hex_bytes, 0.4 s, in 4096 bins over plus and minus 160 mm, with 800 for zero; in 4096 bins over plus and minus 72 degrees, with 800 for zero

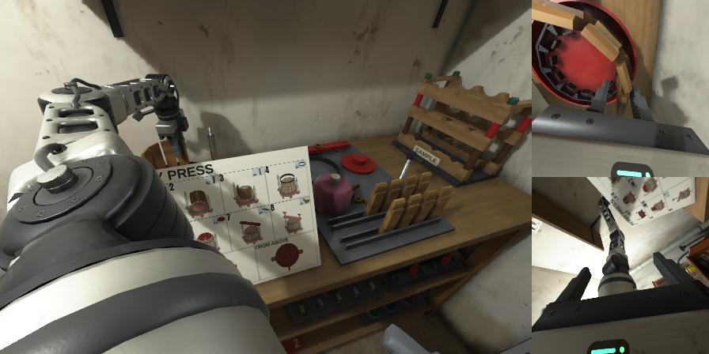R 75 249 33, -73 -11 68, -41 86 -30, 110. L -287 384 643, 1 100 7, 2 -7 100, 36. Base. Head 57 38. Camera 523, 0 61 79, 100 0 0

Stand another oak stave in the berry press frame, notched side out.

8008008008008008000007FA82C659800800800AC2800800800800800
